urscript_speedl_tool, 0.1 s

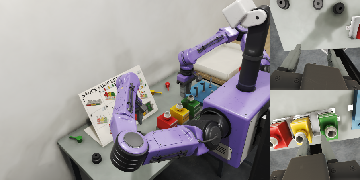R 219 743 1090, -1 100 0, 73 1 68, 31. L -60 705 820, 0 100 0, 87 0 48, 68. Base. Camera 925, -4 54 84, 100 7 0

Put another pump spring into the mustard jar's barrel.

speedl(in_tool([0.003, 0.247, 0.034, 0.00, 0.00, 0.00]), a=5) # right
rq_move(170) # right
speedl(in_tool([0.000, 0.000, 0.000, 0.00, 0.00, 0.00]), a=5) # left
rq_move(71) # left
set_base([0.000, 0.000, 0.00])
